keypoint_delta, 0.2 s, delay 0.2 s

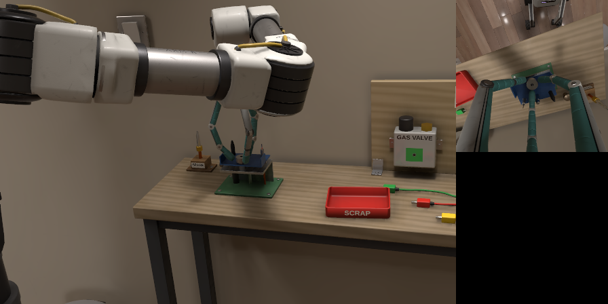R -20 501 1231, 0 100 0, -36 0 93, 30, tips 0 -21 200, 19 11 199, -19 11 200. Base. Camera 597, -4 37 93, 100 10 0

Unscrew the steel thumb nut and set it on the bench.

R500500500493501523504501478t500506500i493496499m508495499 B500500500
